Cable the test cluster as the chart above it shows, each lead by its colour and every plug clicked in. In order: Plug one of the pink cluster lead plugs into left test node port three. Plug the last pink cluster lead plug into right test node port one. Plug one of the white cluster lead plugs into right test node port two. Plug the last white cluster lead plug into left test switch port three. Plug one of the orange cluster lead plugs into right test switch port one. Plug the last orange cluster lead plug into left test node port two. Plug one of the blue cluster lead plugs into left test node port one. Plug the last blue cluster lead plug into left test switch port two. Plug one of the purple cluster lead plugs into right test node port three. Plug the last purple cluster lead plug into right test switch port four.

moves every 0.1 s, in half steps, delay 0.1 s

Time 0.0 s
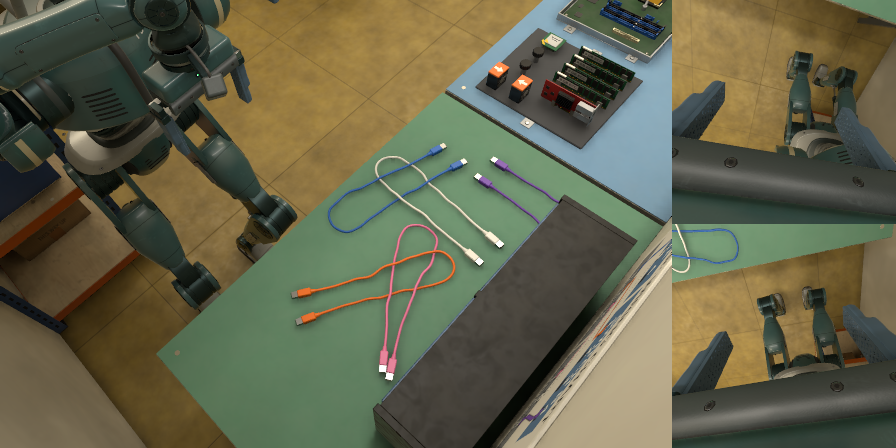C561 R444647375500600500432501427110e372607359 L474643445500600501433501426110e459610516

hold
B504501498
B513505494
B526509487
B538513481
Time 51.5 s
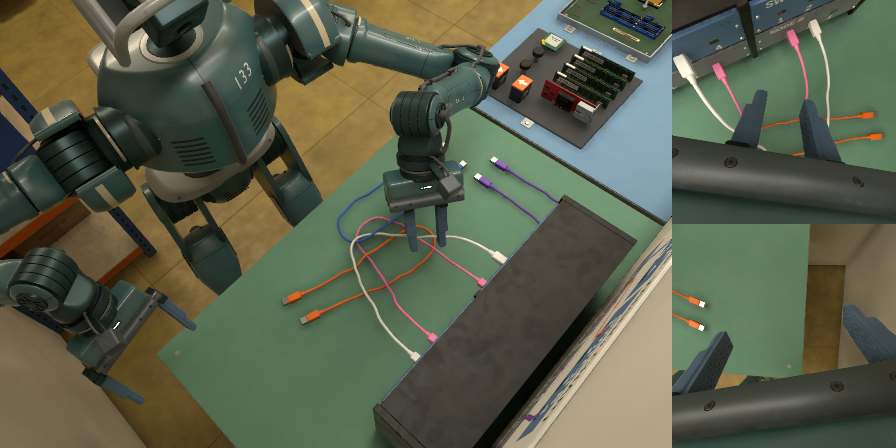C561 R419691301541588476449500414110e327657322 L519694345505587451401500489034e547686428

R457530475495494493500 L453508492506538499500
R470520484497496494500 L453512492504538500500
R485510492 L453516492504538500500
L453522492506538499500
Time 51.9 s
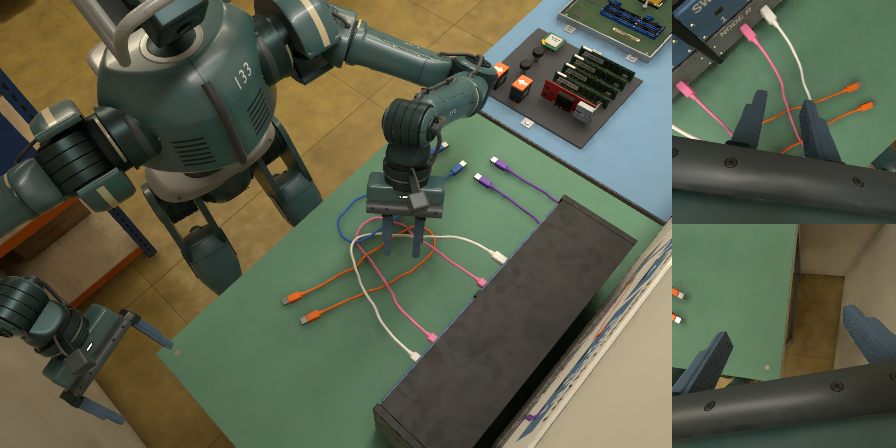C561 R411697296547585476454500411110e318672332 L509695343492589455402500518034e545686423

L453526492506538499500
L453528494504538498500
L453532494504538498500
L455536494504538498500
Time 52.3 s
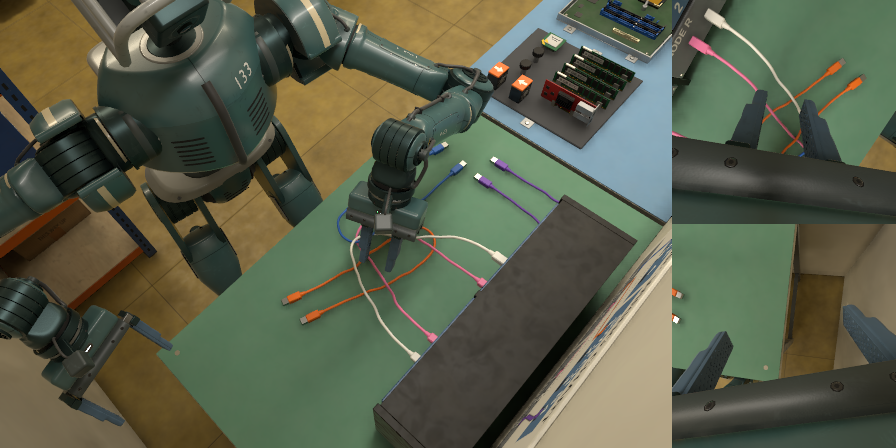C561 R411697296546585476453500412110e318673332 L498701341481591462411500545034e543689418

L455538492506538497500
L455538494504538498500
L455538494504538498500
L455538494503538496500
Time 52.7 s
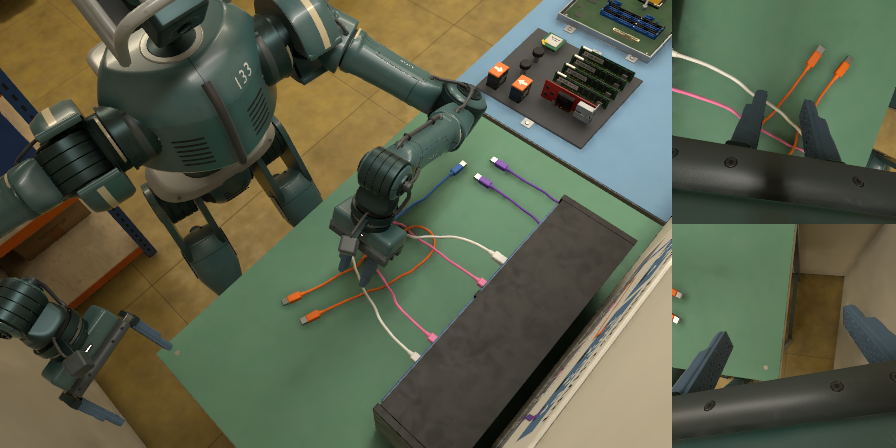C561 R411697296546585476453500412110e318673332 L489709340474592472427500568034e539692412

L455538494503538496500e482504470
L455540494503538496500
L459546493502534498500
L465552492500530498500
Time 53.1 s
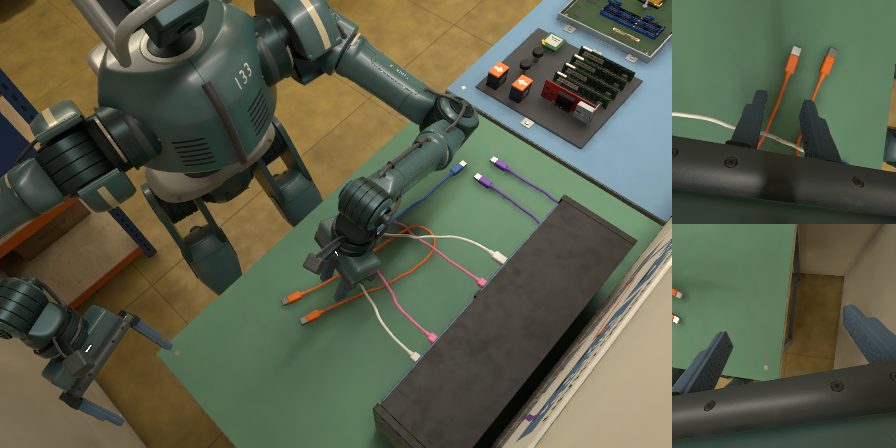C561 R411697296546585476453500412110e318673332 L479718338470594482449500586034e535694406

L475548493500522498500
L485536496500512500500
L494520497500506500500
hold
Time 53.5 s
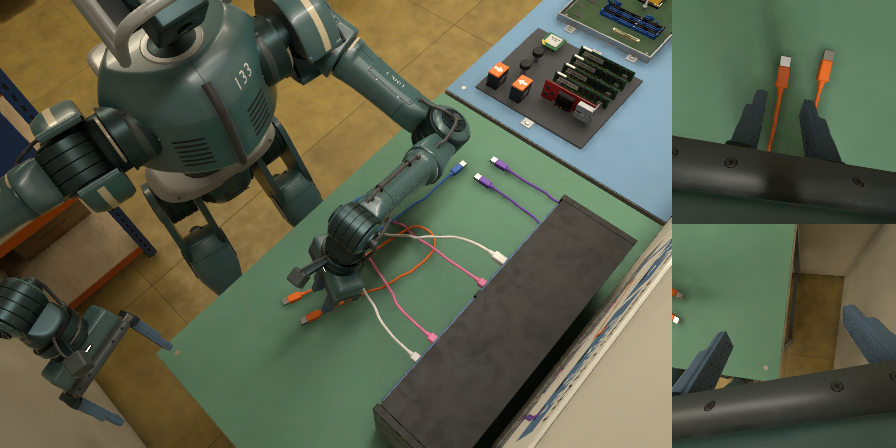C561 R411697296546585476453500412110e318673332 L474727337468594487461500592034e531698404

hold
hold
L494520497500496500500
L485540492500492500500
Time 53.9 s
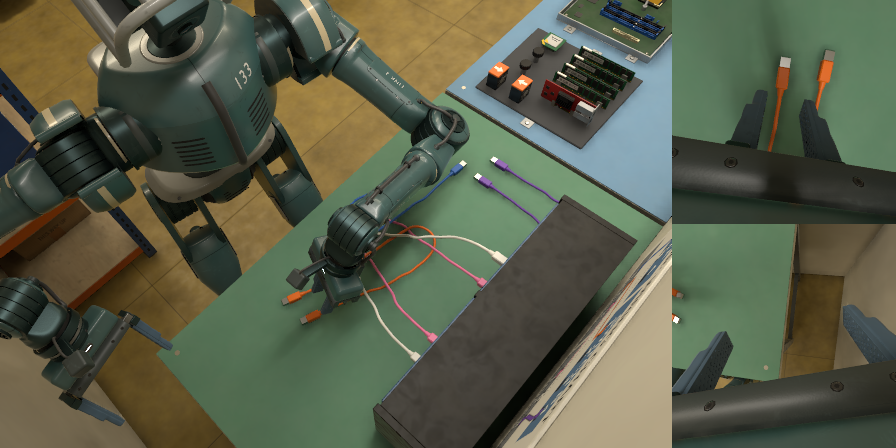C561 R411697296546585476453500412110e318673332 L474728337469594487461500592034e531699403

L483550490
L485548490500496500500
L487540494
L491526495
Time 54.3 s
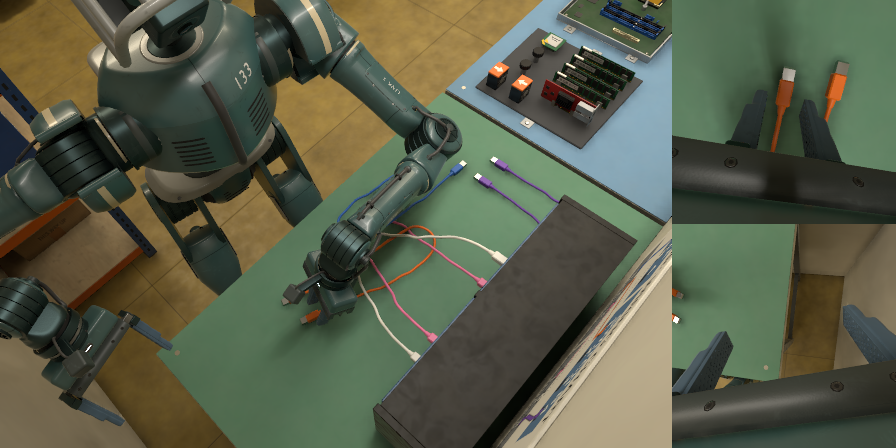C561 R411697296546585476453500412110e318673332 L470738335469594486458500591034e528702403

L496514499
hold
hold
L500504500500500500466
hold
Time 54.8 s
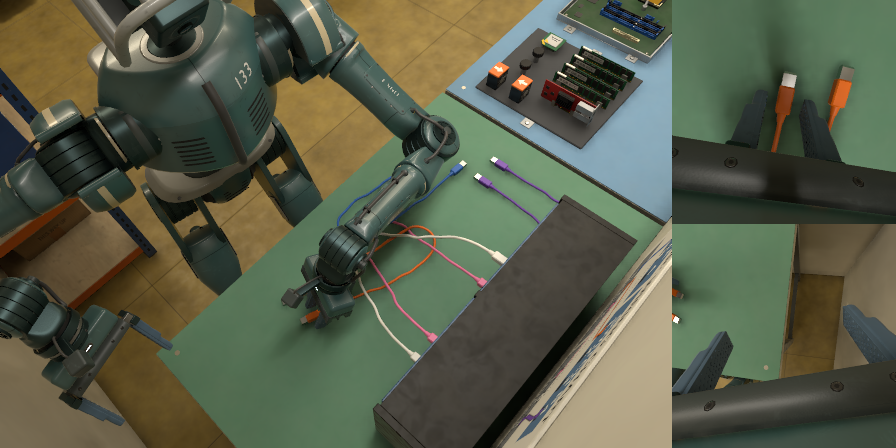C561 R411697296546585476453500412110e318673332 L470740335469594486458500591034e527704403

hold
hold
hold
hold
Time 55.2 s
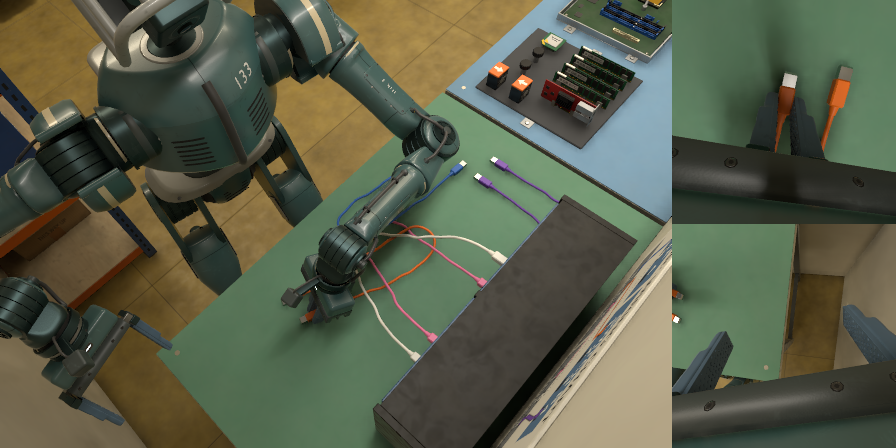C561 R411697296546585476453500412110e318673332 L469740335469594486458500591013e527704403

L502498498
L504478500
L508450503500498500500
L517420506500494500500
L523404505500488500500
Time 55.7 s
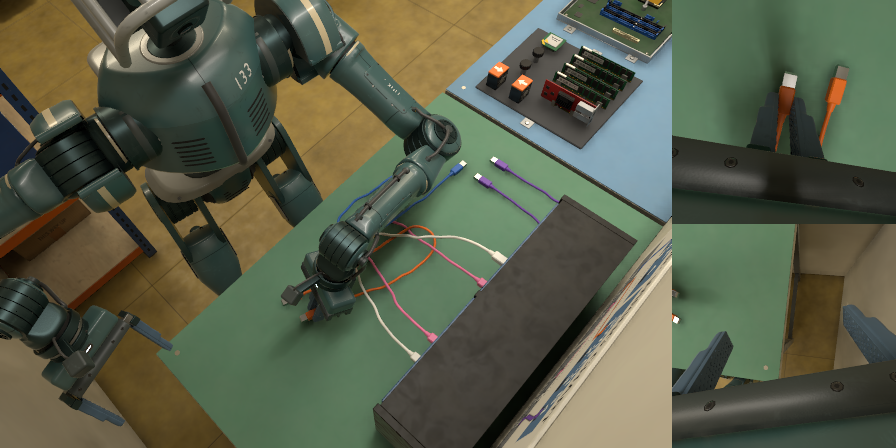C561 R411697296546585476453500412110e318673332 L470735335469594486458500591013e528702403

L527414503500476500500
L526436501500468500500
L528454499500462500500
L528462499500462500500
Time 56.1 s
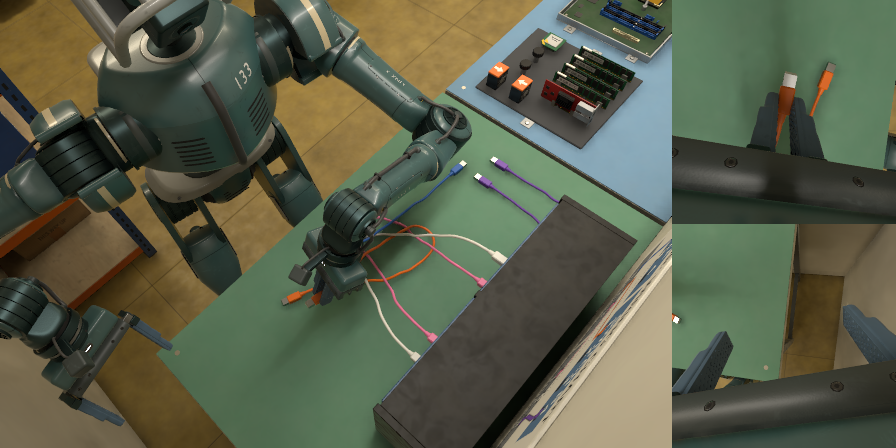C561 R411697296546585476453500412110e318673332 L476717335472594481444500583013e532695402

L528466497500462500500
L528468497500462500500
L528468499500462500500
L526466499500462500500
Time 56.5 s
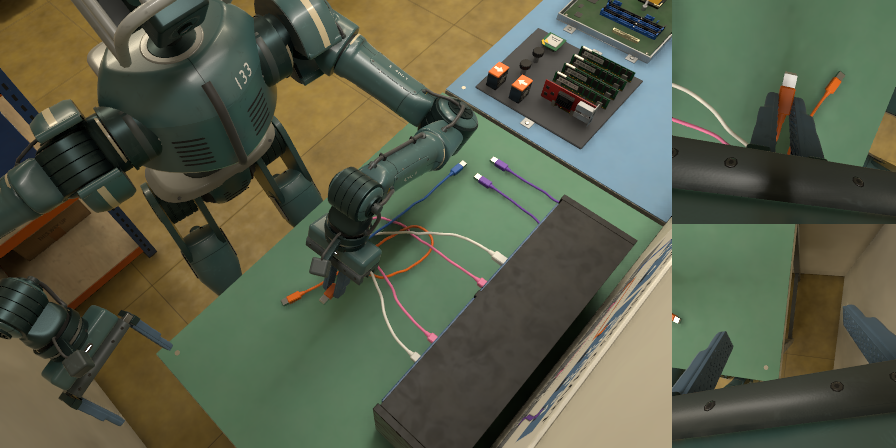C561 R411697296546585476453500412110e318673332 L482710335478594473423500563013e534691403

L526468499500462500500
L528472497500462500500
L528476499500462500500e511476505
L528482499500462500500e517464510
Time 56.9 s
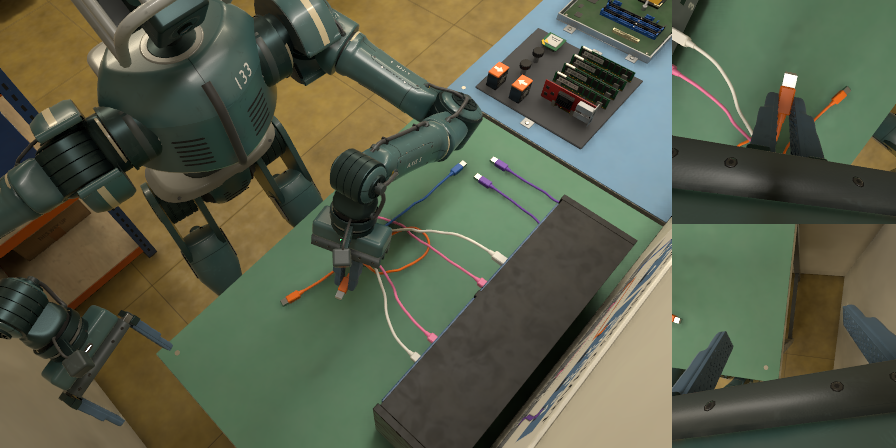C561 R411697296546585476453500412110e318673332 L488703334487594468408500539013e536688403

L528484499498462500500e515468510
L528488499500462500500
L528492501500462500500e507484505
L528496501500462500500e511472509
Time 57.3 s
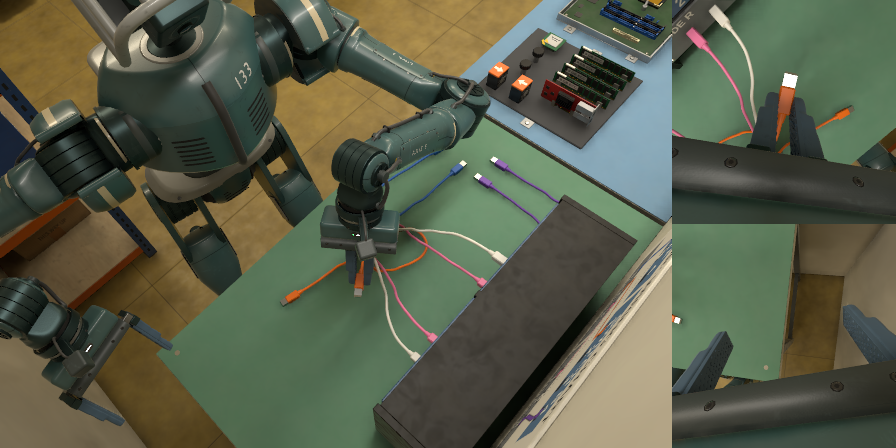C561 R411697296546585476453500412110e318673332 L494700334496594465401500512013e538682405

L528500501500462500500e509476507
L528502501500462500500e504488503
L528506501500462500500e505492505
L528506501500462500500e507480507
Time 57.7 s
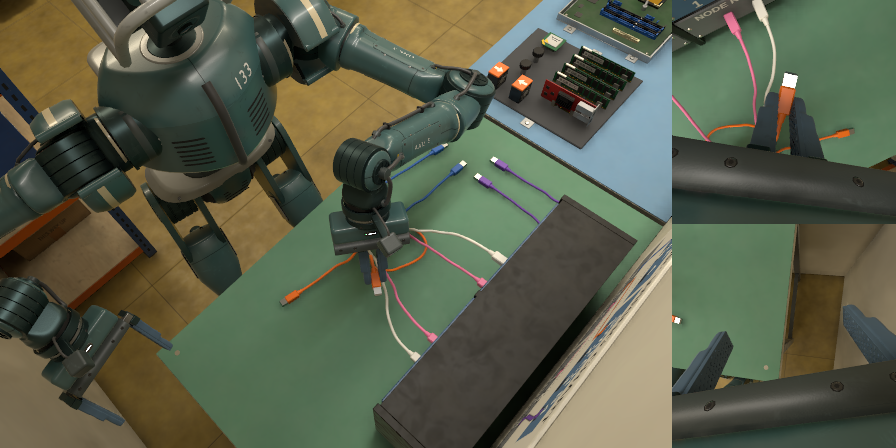C561 R411697296546585476453500412110e318673332 L500699334506594465401500483013e540678406

L528508501500462500500e504478503
L528508501500462498500e502484500
L528508501500462498500e502480500
L528506501500462500500e504480503
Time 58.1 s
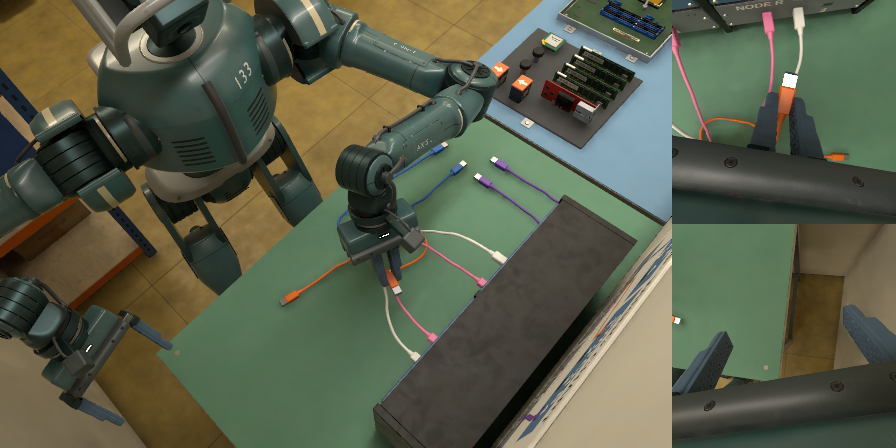C561 R411697296546585476453500412110e318673332 L506701334517593469412501453013e541673407

L534512496500464500500e502490502
L539520487500468500500
L539524473500476500500
L540526465500484500500
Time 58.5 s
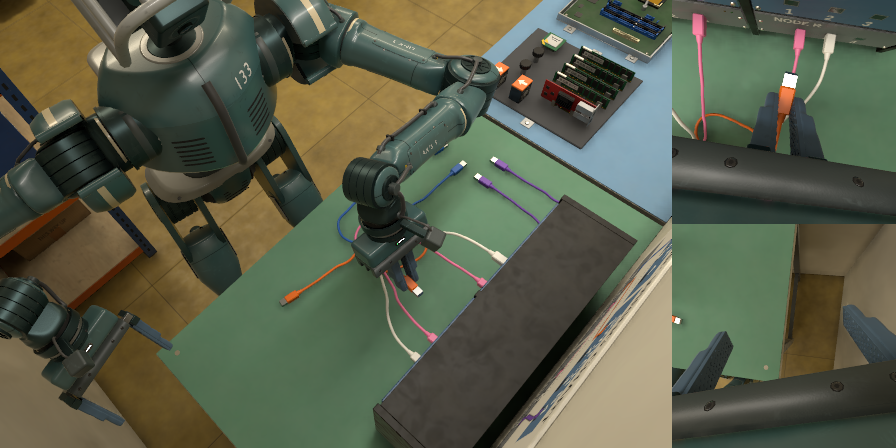C561 R411697296546585476453500412110e318673332 L513704333524593473425500434013e541672407

L534520468
L525510475
R500500500 L514502486
hold
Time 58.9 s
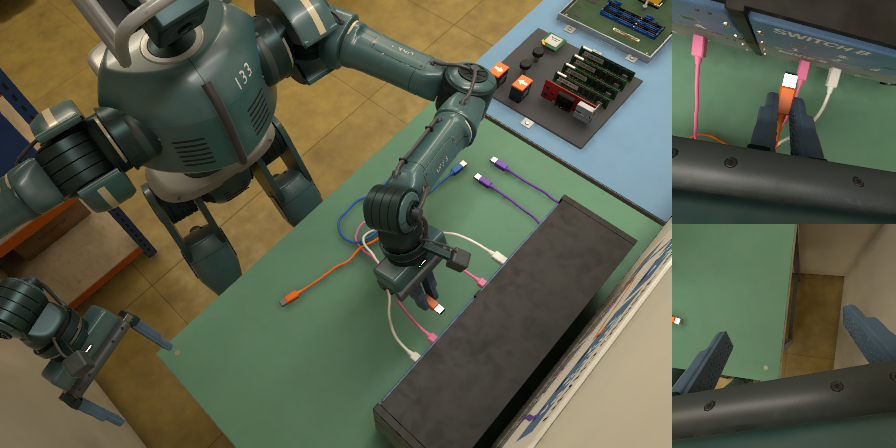C561 R411697296546585476453500412110e318673332 L520708326526593475430501429013e540674405

hold
hold
hold
L505498493
L510496487498500500500
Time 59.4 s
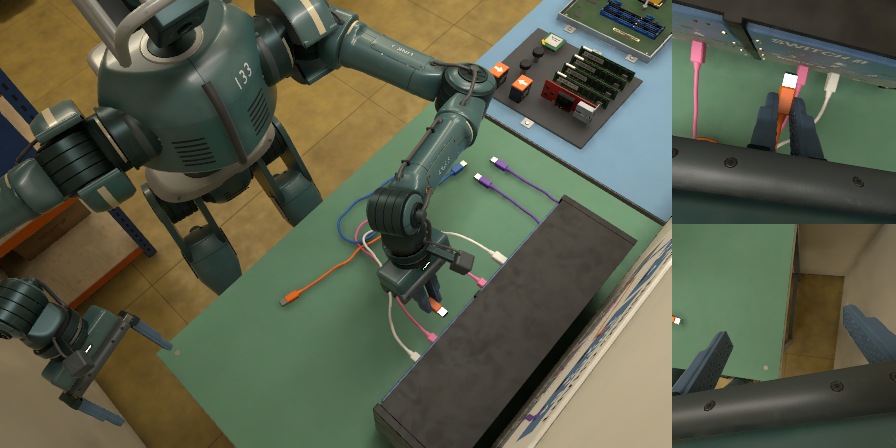C561 R411697296546585476453500412110e318673332 L521708326526593475430501429013e540674405

L510496487
L509498489
L507500491
L507500493
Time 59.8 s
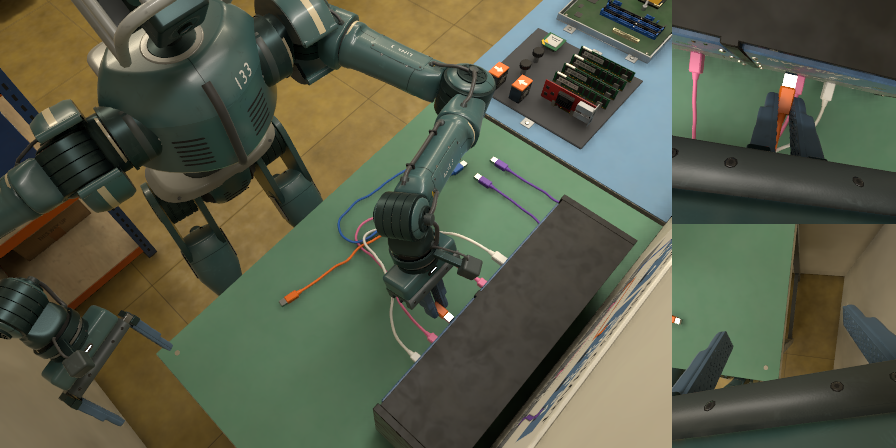C561 R411697296546585476453500412110e318673332 L523707323526593474430500429013e539673404

L507500493
L507500493
L507498493
L507498493
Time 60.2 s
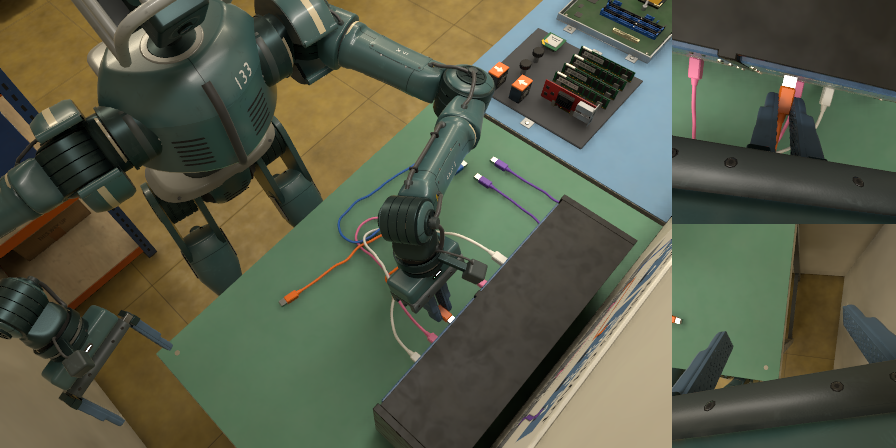C561 R411697296546585476453500412110e318673332 L524708322525593475429500429013e539673403

hold
hold
hold
L507498491
L514498486498500498500
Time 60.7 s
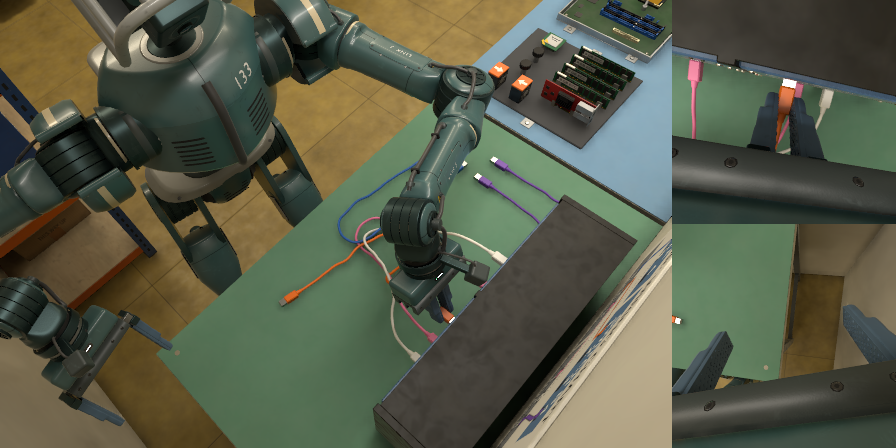C561 R411697296546585476453500412110e318673332 L525708322525594475430500429013e539673403

L518500482496500497500
L520500479
L520500479493498495500
L522500479
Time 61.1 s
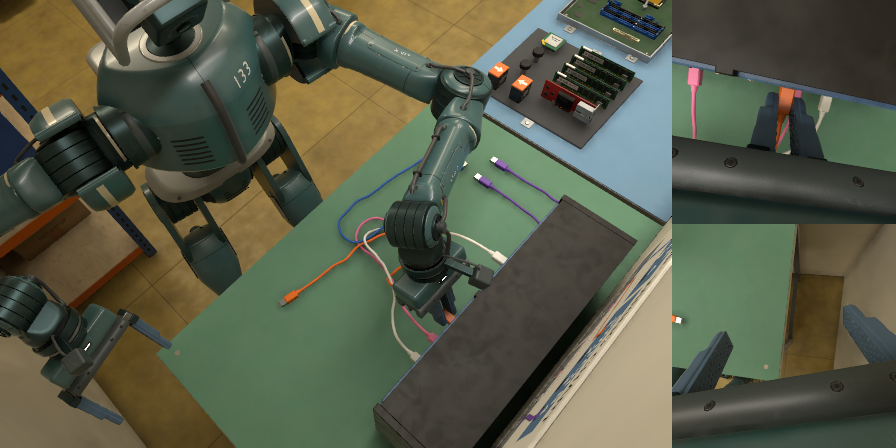C561 R411697297547585476453500412110e318673332 L526708321525594476430501429013e538673402

L523500477489500491500
L523502477487500490500
hold
hold
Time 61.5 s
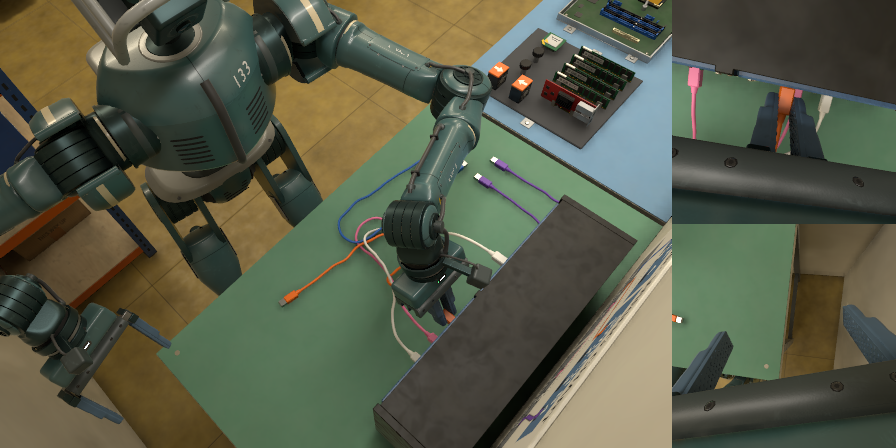C561 R411697297547585476453500412110e318673332 L526708321527593474429501429013e538673402

L514500486491498495500
L507500493494498497500
L502500498498498498500
L498498502500500500500
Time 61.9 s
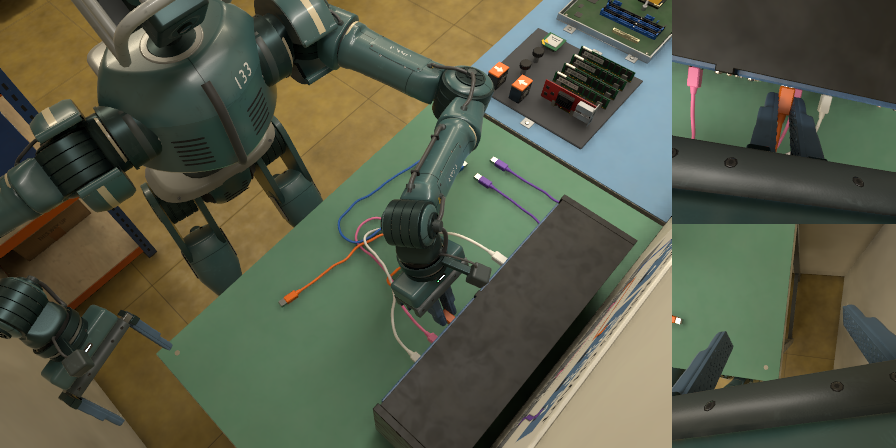C561 R411697296546585476453500412110e318673332 L526708321527593474430500429013e539673403

L496498502
hold
hold
L496498502500500502521
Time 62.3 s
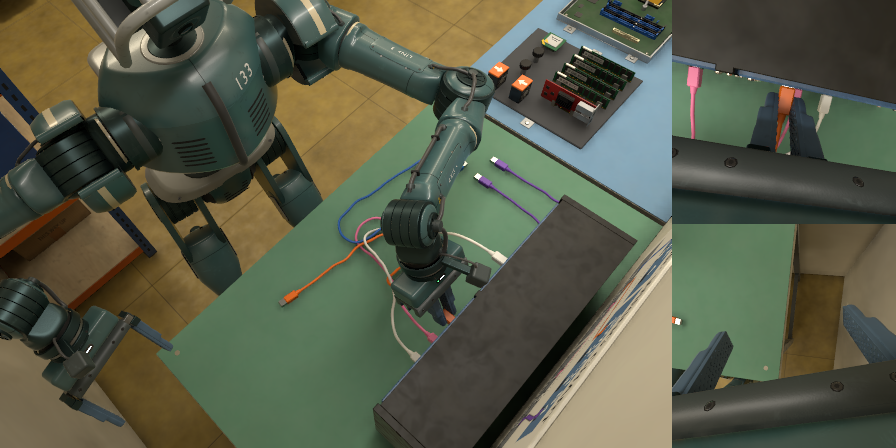C561 R411697296546585476453500412110e318673332 L526708321527593474430500429013e539673403

hold
hold
hold
hold
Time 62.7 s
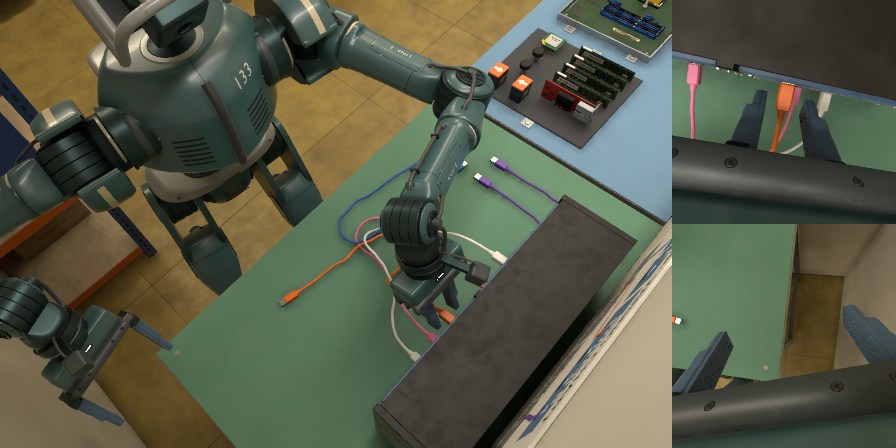C561 R411697296546585476453500412110e318673332 L525707321526593474430500429034e539673403

hold
L497490506e502490502
L488470514e504476503
L473450524498506498500e507476509
L458440531498518498500e507476509
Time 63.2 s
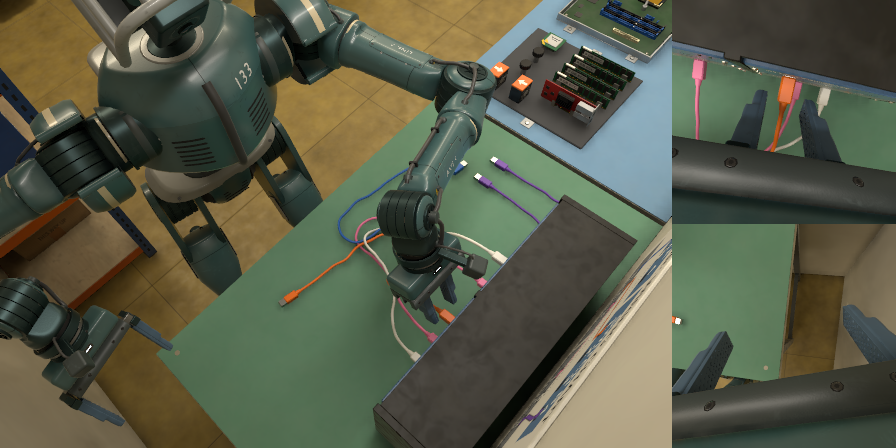C561 R411697296546585476453500412110e318673332 L522702324526593473428500430034e540670404

L452450532498528498500
L455472528498534496500
L457486524496536497500
L456492522496536497500
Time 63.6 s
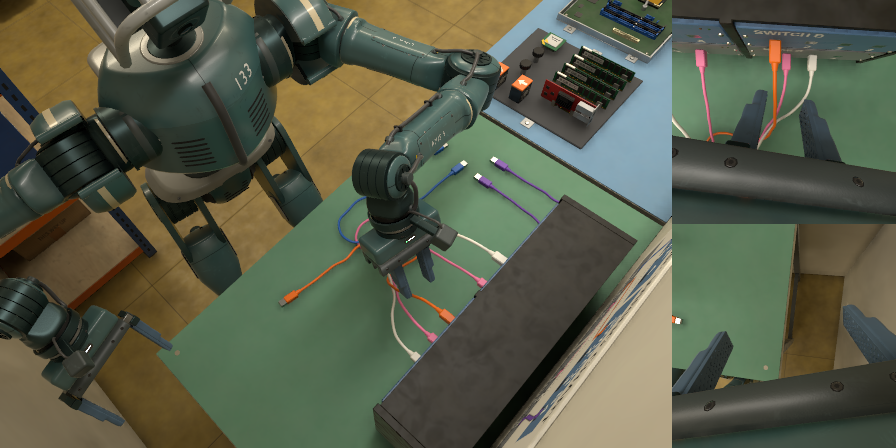C561 R411697296546585476453500412110e318673332 L514694329522591466416500446034e541668406

L458492519496536499500
L458494519496538499500
L458498521496538499500
L456502522496538499500
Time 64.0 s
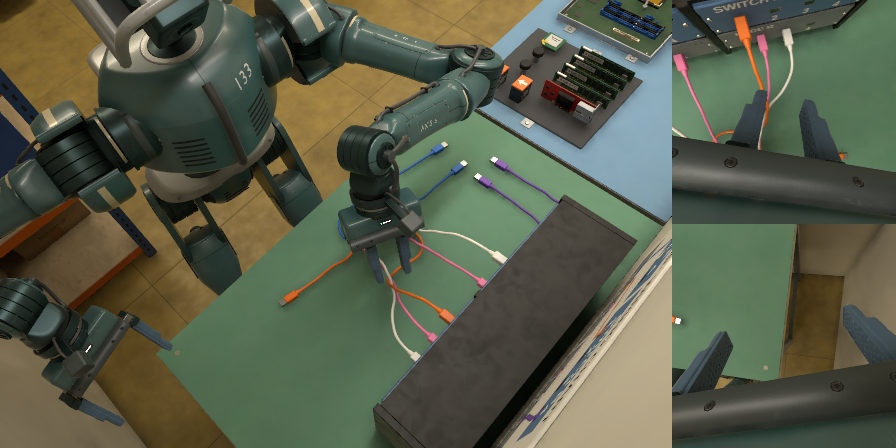C561 R411697296546585476453500412110e318673332 L504693334512589457403500474034e543669411

L456508522496538500500
L456514522496536500500
L456520522494536501500
L456524522494538501500
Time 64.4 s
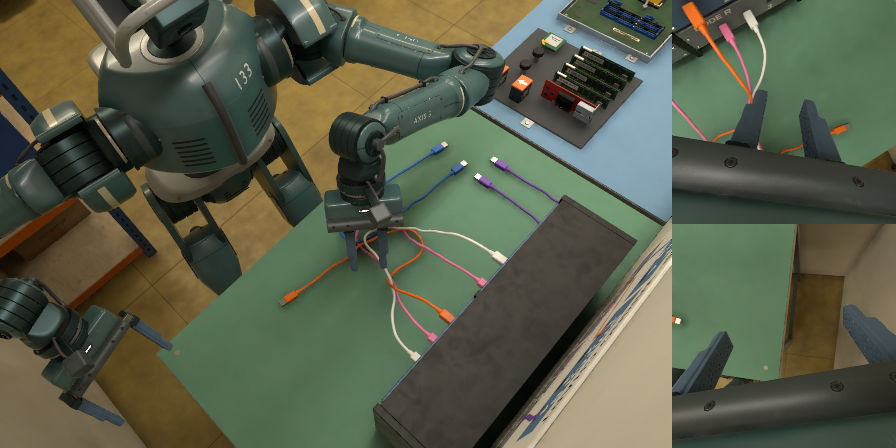C561 R411697296546585476453500412110e318673332 L495695338501588453400500498034e544672413

L457530524494538501500
L457536524496538500500e507522523
L457542524496536500500
L457546524494536503500
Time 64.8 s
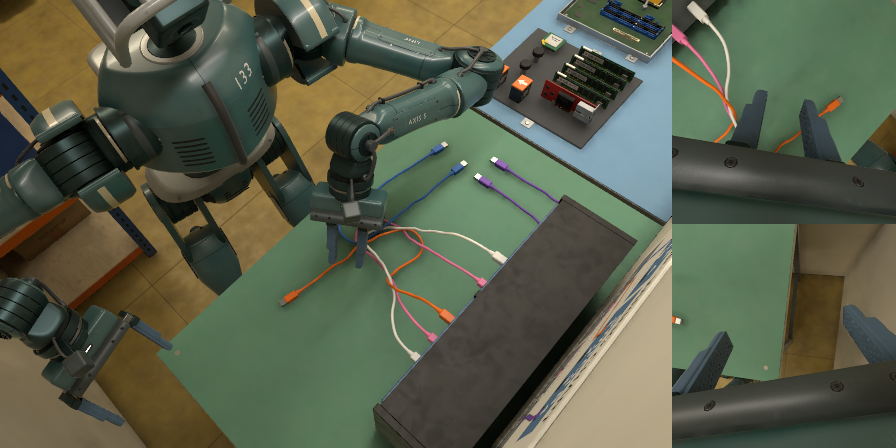C561 R411697296546585476453500412110e318673332 L485703344486586451404500529034e546678419

L455548524494538503500
L457550524496538502500
L457552524496538502500
L457552524497536504500
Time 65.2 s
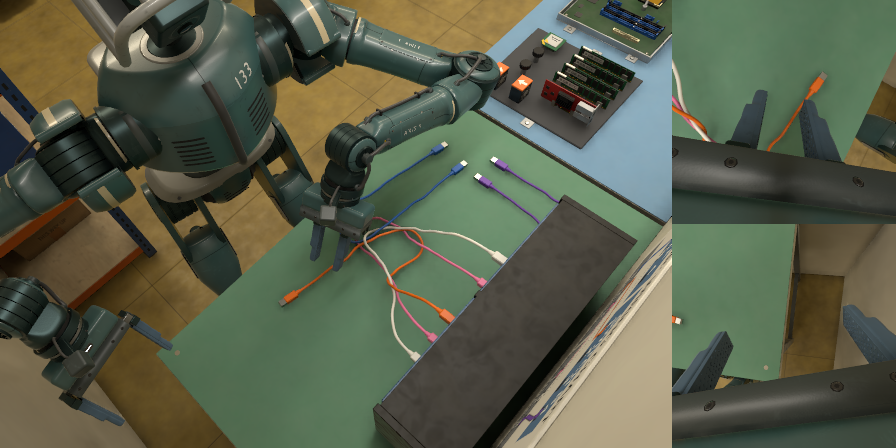C561 R411697296546585476453500412110e318673332 L477712348472584453414500551034e546684422

L456554520497534504500
L459556507496532502500
L465552496498526500500
L475540491500518500500
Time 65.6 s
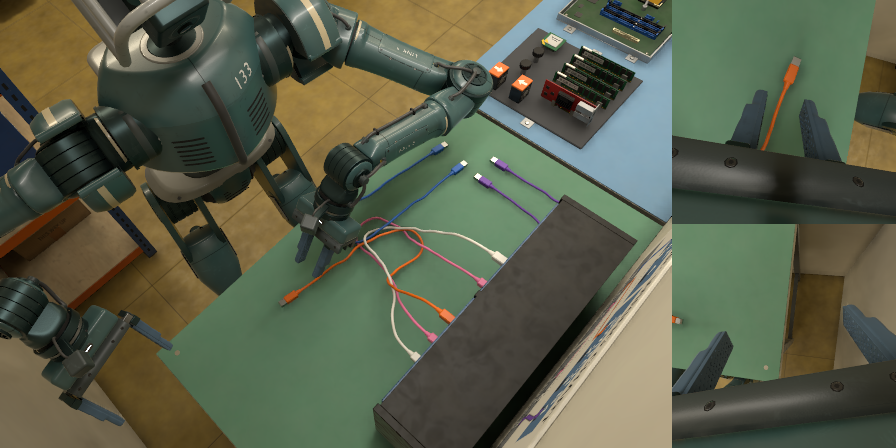C561 R411697296546585476453500412110e318673332 L467724351460582460429500571034e544692424

L485524492
L494510497500504500500
hold
hold
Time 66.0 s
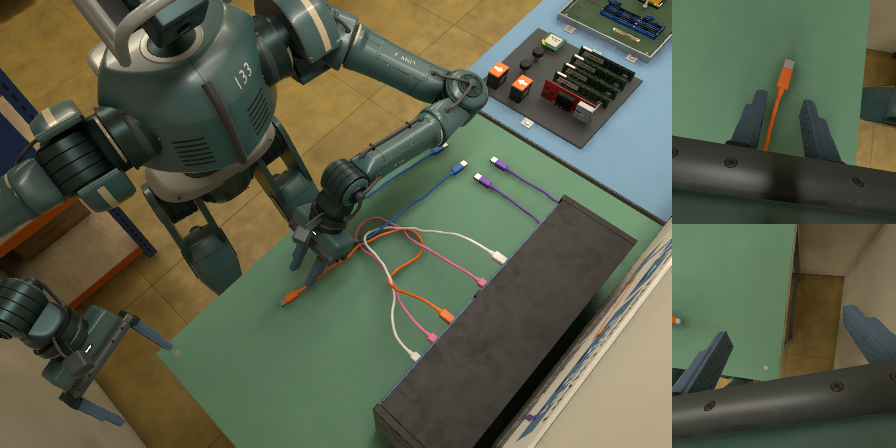C561 R411697296546585476453500412110e318673332 L465728350457582462434500575034e542695422

L493516491500508500500
L483532480500514500500
L477542477500514502500
L475542479500510500500
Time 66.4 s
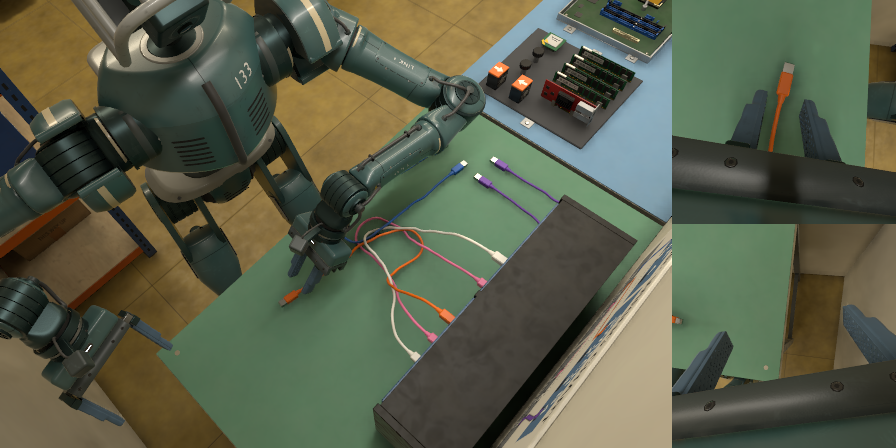C561 R411697296546585476453500412110e318673332 L462734347454582466440500580034e539697418

L480534484
L487524490
L493512495
L498504498
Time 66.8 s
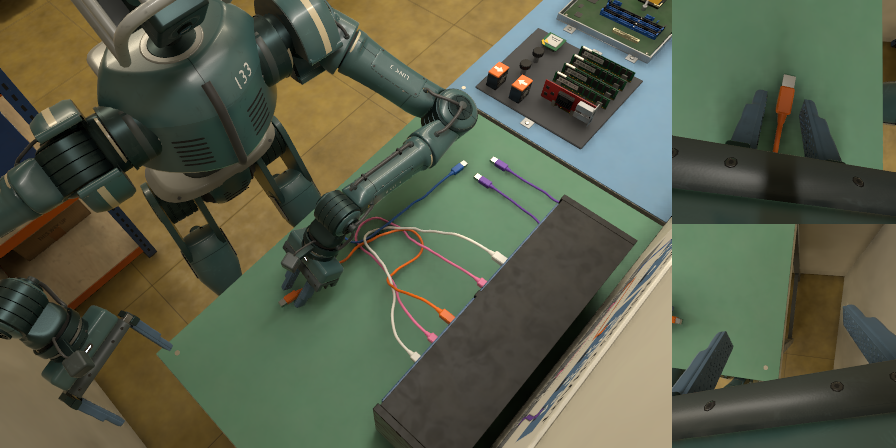C561 R411697296546585476453500412110e318673332 L459739344454582467442500581034e537700415

L498504498
hold
L498504498500500500466
hold
hold
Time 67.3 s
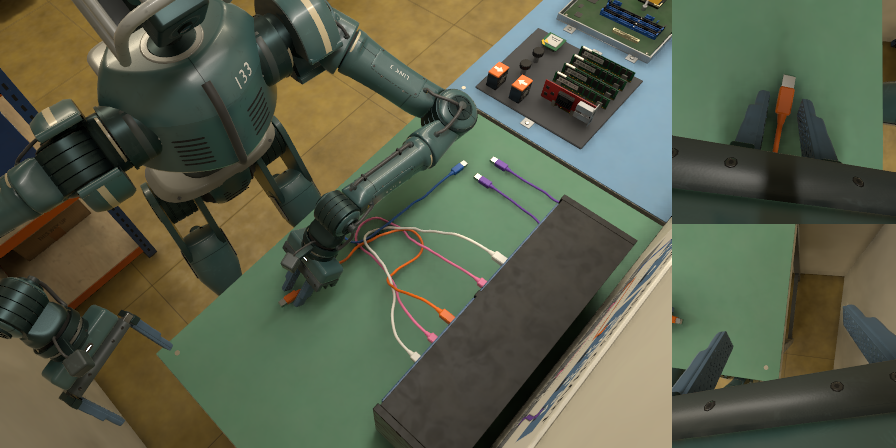C561 R411697296546585476453500412110e318673332 L459739344454582467442500582025e537700415

hold
hold
hold
L500500500
L506478503
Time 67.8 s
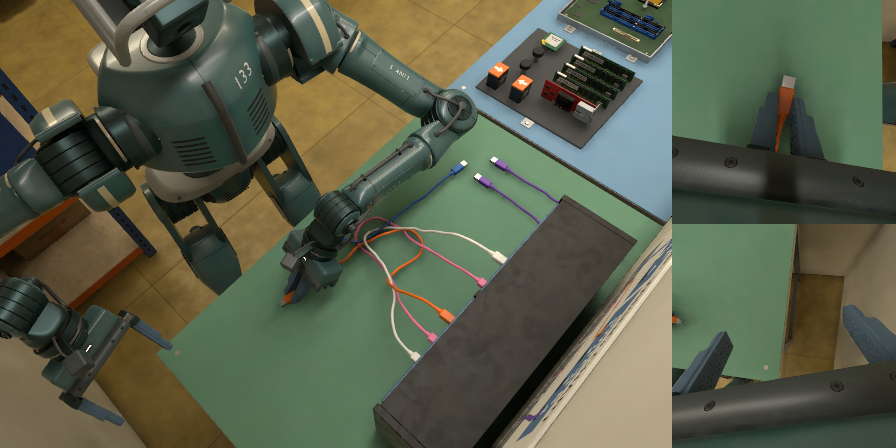C561 R411697296546585476453500412110e318673332 L458739344454582467442500582013e537700415

L513450508
L526422513500496500500e528454511
L537408520500488500500
L547414520500478500500
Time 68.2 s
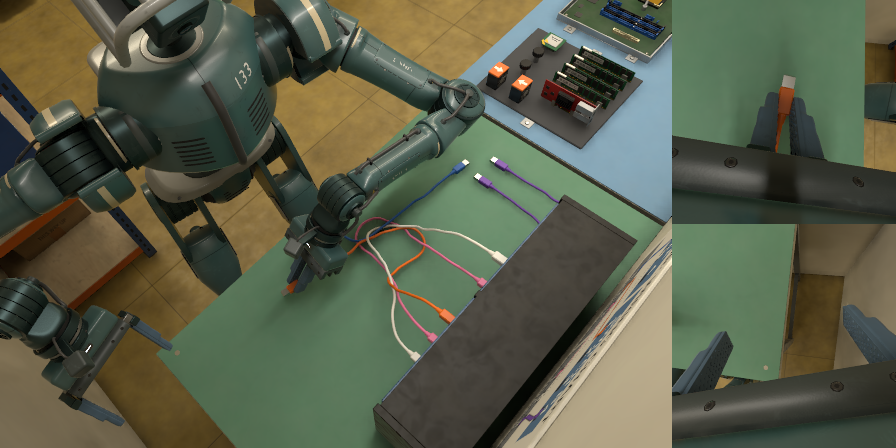C561 R411697296546585476453500412110e318673332 L464724347455582465439500579013e541692417

L553432520500468502500
L556448515500462502500
L556458513500462500500
L556464513500462500500
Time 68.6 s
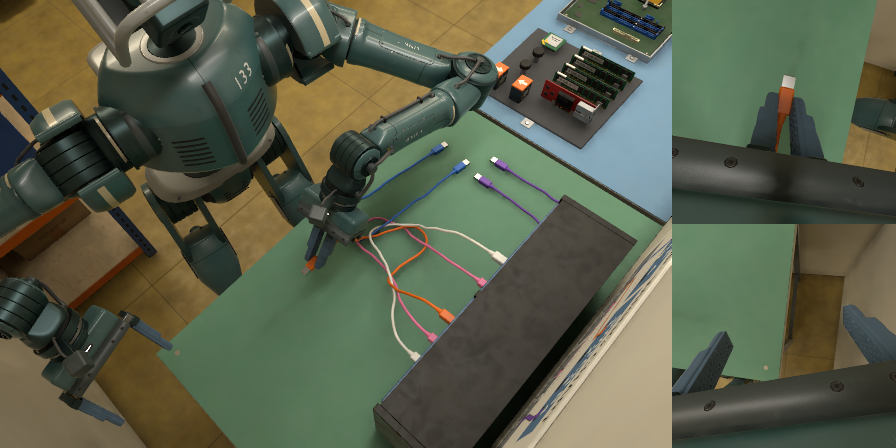C561 R411697296546585476453500412110e318673332 L474713350463582456423500563013e546687424

L556464515500462500500
L556464515500460500500
L556466515500460500500
L556470515500462500500
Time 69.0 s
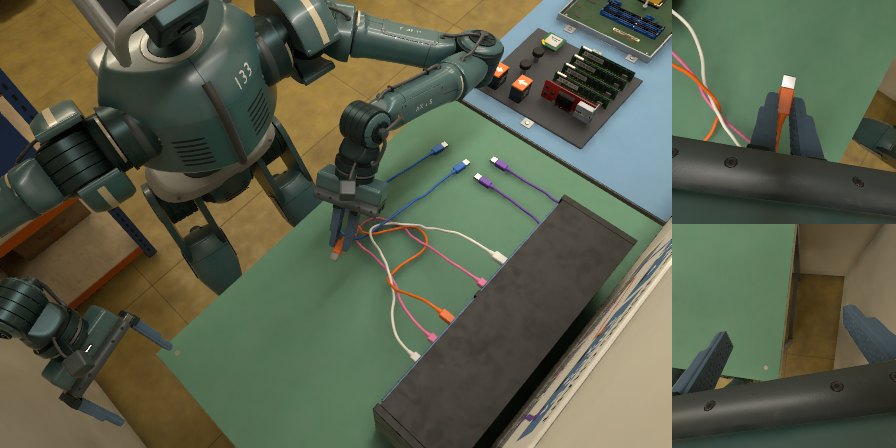C561 R411697296546585476453500412110e318673332 L487704354479582446406500535013e549680435

L556476515500462500500
L556480515500462498500
L557484517500462498500
L557488517500460500500
